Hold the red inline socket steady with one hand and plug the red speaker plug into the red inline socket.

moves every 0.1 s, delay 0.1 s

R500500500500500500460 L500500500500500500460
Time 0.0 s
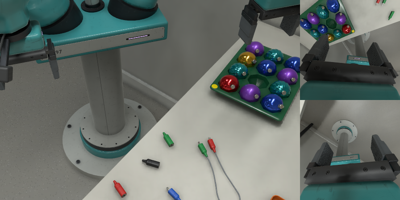C549 R441611360500600500405500468094 L566600386500600499405500468094

R503503498500499500460 L499504498500500500460
R507506494499499500460 L496509495499500500460
R514513488499498499500 L493519489498501500460
R522520481498496499500 L489529482498501499460
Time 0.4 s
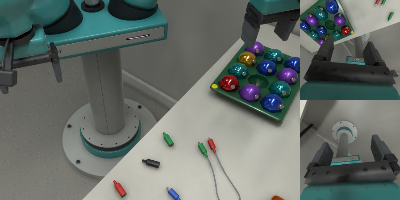C549 R444613358500600499406500466089 L564603384501600498405500468068

R528525476497495499460 L486536478497501499460
R530526475497494498460 L485538477496502499464
R530527475497494498460 L485539477496502499500
R530527475497495498465 L484539477497502499500
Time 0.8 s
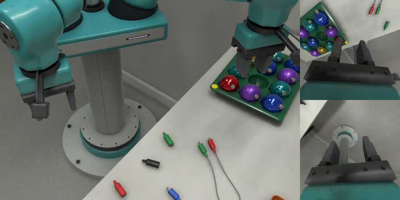C549 R457625347503600495409500458048 L558621373502600493404500471028

R531528474497495498500 L484539476496502499500
R530528474497494498500 L485539476496502499500
R530527474496494498500 L485539476496502499500
R531527474496494498500 L485539476496501499500
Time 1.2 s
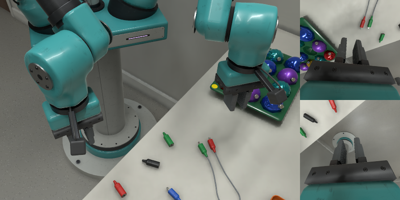C549 R471638335506599492413501450022 L551639362503599488404500473019

R532527474497494498500 L486536477496501499500
R531528474497494499500 L487533479497502500500
R528525476497495499500 L491524485498501500500
R525522478497496498500 L495516491498501500500
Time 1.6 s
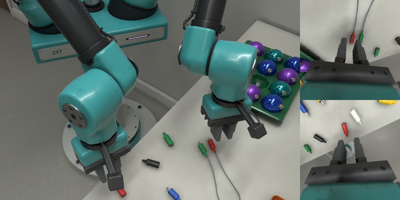C549 R483648326508599489417500444022 L546652354504599485403500475019

R519516484497497498500 L497508495
R512511490498498499500
R507506494
hold
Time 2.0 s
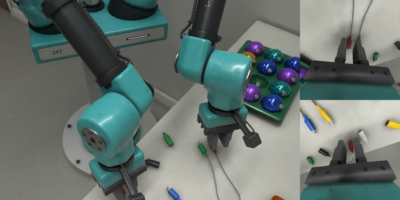C549 R490655319510599486420500440022 L545655352504599483403500476019

hold
R499500501 L500501500
R496502506 L499506502
R492505512 L499513504
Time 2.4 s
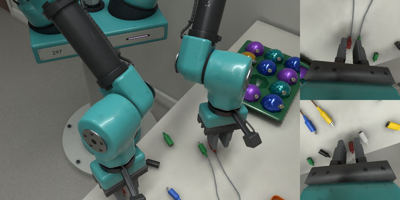C549 R490655320510598486420500440022 L545655352504598483403500476019

R488510518 L499517503
R487514520 L499518502
R491516513 L500513501
R497517505 L500508500500500500487
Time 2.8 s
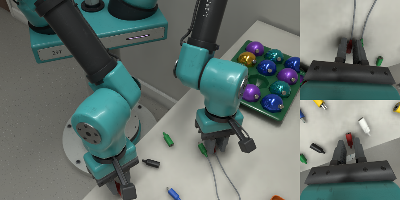C549 R485661327510598486420500440022 L544663353504599483403500476019

R500514501 L500503500
R500508500500500500484
R500503500 L501496500500499501500
R500500500 L500490500501499503500
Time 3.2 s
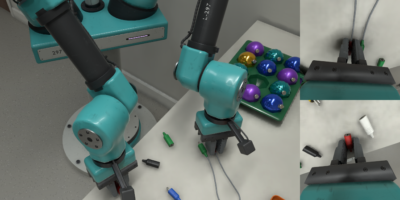C549 R485665328510598486420500440015 L544664353504599483403499476012

R501495500501501499500 L499487500503499507500
R502489502502502497500 L499488500504498511500
R507486505504504494500 L498493500505498515500
R512486509506506490500 L497497500505498517500
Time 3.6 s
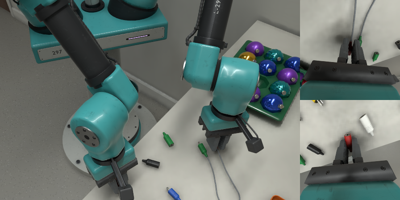C549 R486661329515598489418506443013 L544658354488599488405485473012

R517489513508507487500 L497499500506498518500
R518492514508508486500 L497498500506498517500
R520494515509509486500 L498498499505497517500
R520495515509509486500 L498498499505497518500
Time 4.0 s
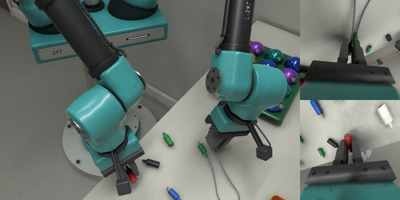C549 R493658334531595496415526454013 L543658354466594494411466468012

R520495514509509485500 L498498500506497518500
R519495514509509485500 L499498500506498517500
R519494514509509485500 L499498500505498517500
R520494515510508485500 L499498499505497518500
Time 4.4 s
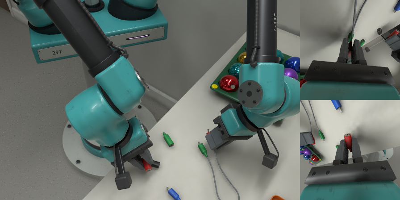C549 R502655340551586502418549471013 L542657353443582499424447462012

R519494514510508485500 L499497499505497518500
R519494513509509485500 L500497499505498517500
R519494514509509485500 L500497500505498517500
R519494514509509485500 L499497500505497518500
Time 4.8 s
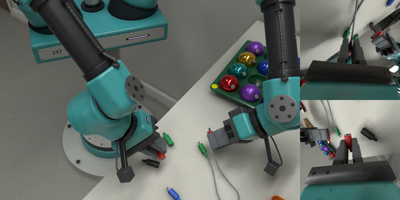C549 R511652347571571505430571492013 L542656353422562502444431454012

R518493514509509485500 L500496499506497518500
R518493513509508485500 L500497499506498517500
R518494513509508485500 L500497499505498515500
R518494514509509485500 L500498499504498513500
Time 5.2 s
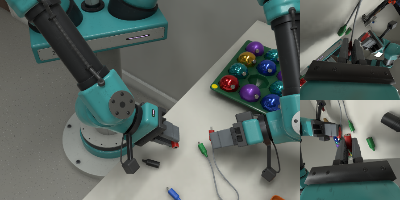C549 R518650353583555503445583508013 L541654353410543503462424447012

R518494513509509485500 L500498500502498510500
R517494512509508485500 L500499500501499506500
R517493513509508485500 L500499500501500503500
R517493513509509485500
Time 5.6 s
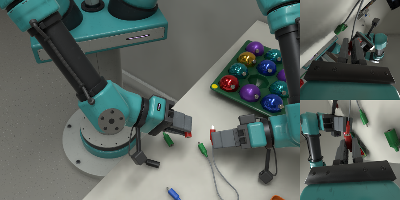C549 R527646359594534497469591528013 L541653353405531503473422444012

R517494513509509485500
R517494513509509485500
R517494514509509485500
R516494513508509485500
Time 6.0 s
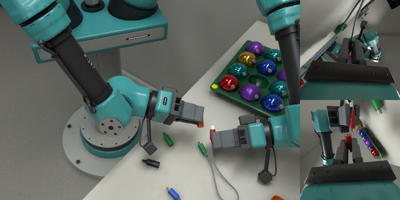C549 R534644364598517488490590542013 L541653353405530503473422444012

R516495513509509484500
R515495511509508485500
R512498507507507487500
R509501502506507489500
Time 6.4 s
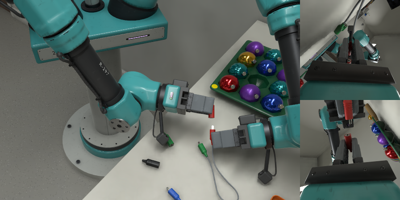C549 R542641369597496474518582554013 L541653353405531503473422444012

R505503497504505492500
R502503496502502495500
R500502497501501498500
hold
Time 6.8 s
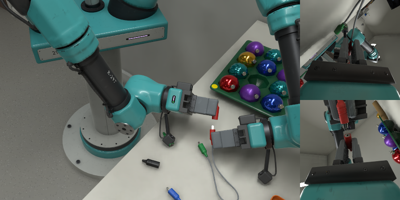C549 R543642367595489469527578556013 L541653353405531503473422444012

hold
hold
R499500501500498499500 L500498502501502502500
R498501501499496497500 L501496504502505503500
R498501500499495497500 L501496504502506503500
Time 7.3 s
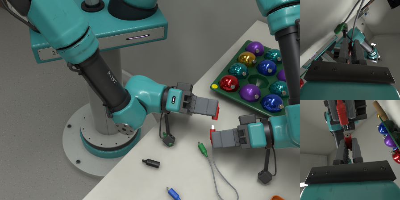C549 R543642368595488471527578556013 L541653353404529505473422443012

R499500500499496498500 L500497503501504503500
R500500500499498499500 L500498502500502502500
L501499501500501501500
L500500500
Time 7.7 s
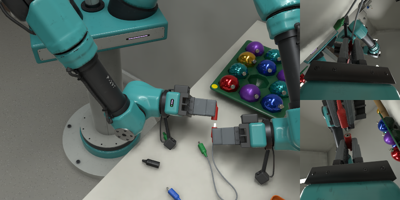C549 R542642368596485476526578557013 L542652355404526510473422444012

hold
hold
L500499501
L499499502
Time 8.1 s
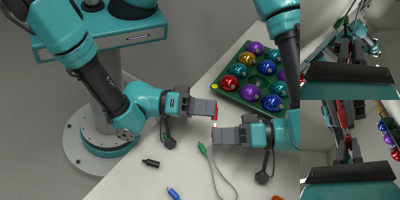C549 R542642368596485476526578557013 L542652355404525511473422444012

L499499503
L499499503
hold
L499500500
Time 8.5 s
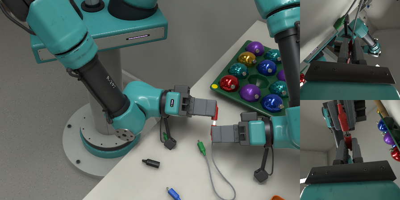C549 R542642368596485476526578557013 L541651356404525511473422444012

hold
hold
hold
hold
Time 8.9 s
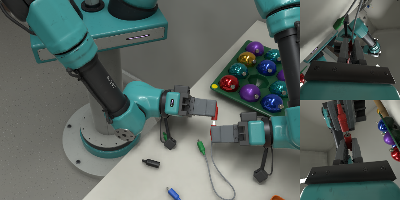C549 R542642368596485476526578557013 L541651356404525511473422444012

hold
hold
hold
hold
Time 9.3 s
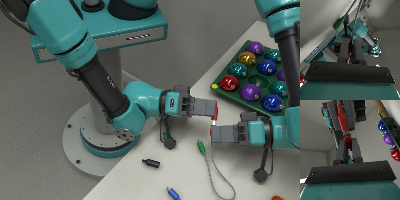C549 R542642368596485476526578557013 L541651356404525511473422444012

hold
L501500501
L501499502
L501498503
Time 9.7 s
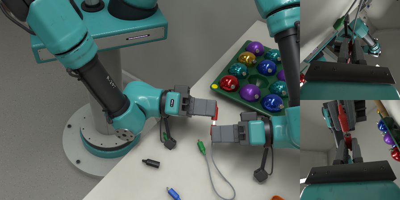C549 R542642368596485476526578557013 L541651356404525511473422444012

L501497503
L501497504
L501496505
L501496506
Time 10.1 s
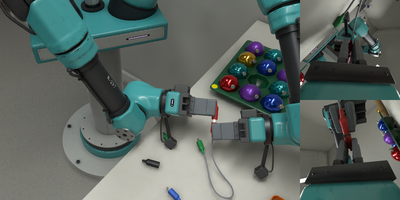C549 R543642368596485476526578556013 L541650357404526510473422444012

L501495506
L501495505
L501495506
hold
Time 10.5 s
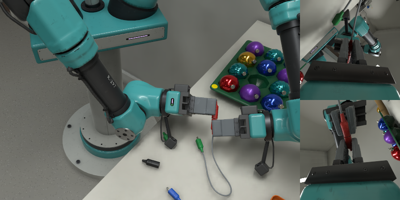C549 R543642369596484477526578556013 L542649359404526510473422444012

hold
hold
hold
L500500500
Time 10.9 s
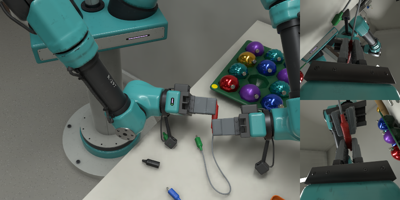C549 R543642369596484477526578556013 L542649359404526510473422444012

L500502497
L500502497
L500502498
hold
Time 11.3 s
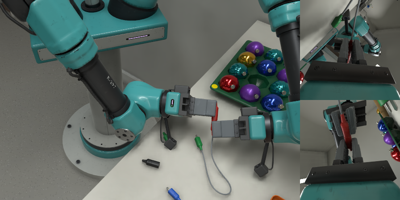C549 R543642368596485476526578556013 L541650358404525511473422444012

hold
hold
R500499501500500499515
hold
hold
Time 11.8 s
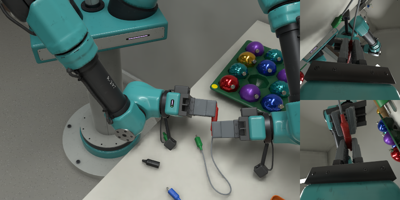C549 R542642368596485475527578557013 L541650358404525511473422444012

L500500499
hold
hold
R497500500
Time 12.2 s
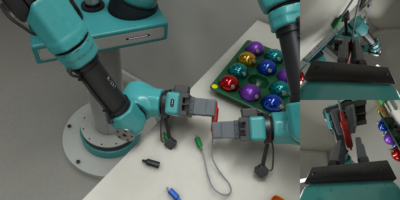C549 R542642368596485476527578557028 L541650358404525511473422444012

R492501502
R483500504 L500500500500500499500
R474499507 L500501500499500496500
R467496509 L500503500497501492500
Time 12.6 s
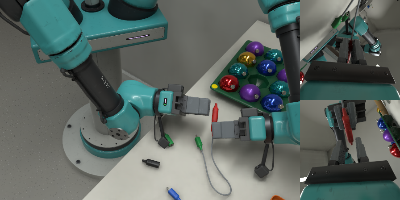C549 R535642370596485475527578557028 L541650358405528511471422444012

R464490510 L501504500496501487500
R465488510 L501505500495501484500
R468488510 L501505499494501483500
R475490507 L501505499494502482500
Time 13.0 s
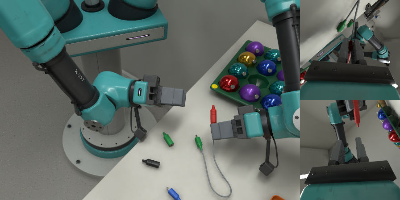C549 R522638373596485475527578557028 L542652357412546509456426449012

R484493505 L501505499495502481500
R491496502 L502506499495501481500
R497499501 L502505499494501482500
L502505499494501482500
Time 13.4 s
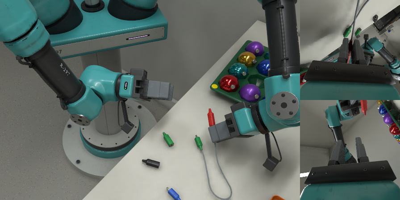C549 R515636375596485475527578557028 L543654357428569507436437456012

L502504499494502482500
L503504499494502482500
L503504499494501482500
L503504499495501482500
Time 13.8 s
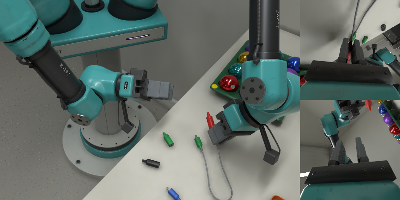C549 R515636375596484476527578557028 L544656356452588500418455464012

L503504499495501482500
L503504499494501482500
L503503499494501482500
L503503499495502482500
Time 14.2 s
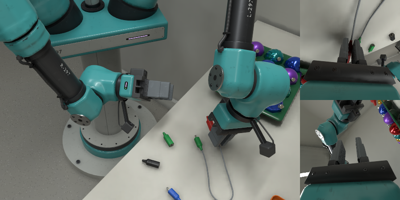C549 R515636375596484476527578557028 L545658356477597493408476468012

L504503499495502482500
L503506498495501484500
L502511499495500487500
L501513500497500491500
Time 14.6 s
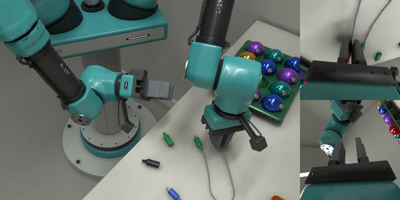C549 R515636375596484476527578557028 L546661355500599487404496471012

L501511500498500496500
L500508500499500498510
L500503500500500499509
L500501500
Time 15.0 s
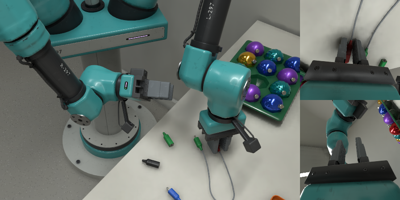C549 R515636375596484476527578557028 L546664355505599485404500471021

hold
L501496500
L500490500
L499480501
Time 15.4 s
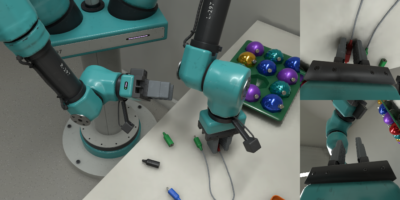C549 R515636375596484476527578557028 L547662355505599485404500471021

L497469503
L495461505500500500519
L492459506
L492464505
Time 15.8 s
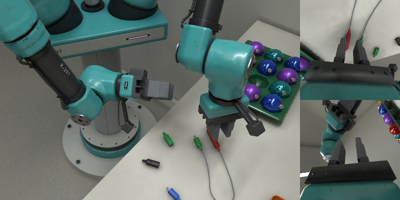C549 R515636375596484476527578557028 L544646357505599485404500471030

L494476504
L497487503
L499495501
hold
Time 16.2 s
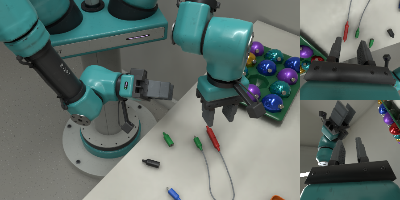C549 R515636375596484476527578557028 L543639358505599485404500471040

hold
hold
hold
hold
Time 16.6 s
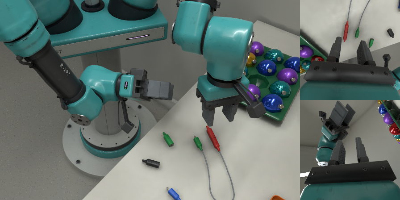C549 R515636375596484476527578557028 L543639358505599485404500471040

hold
hold
hold
hold
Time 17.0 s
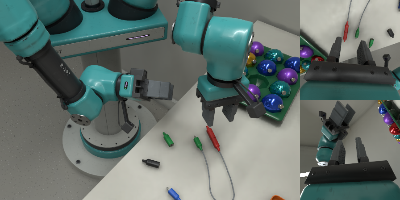C549 R515636375596484476527578557028 L543639358505599485404500471040

done
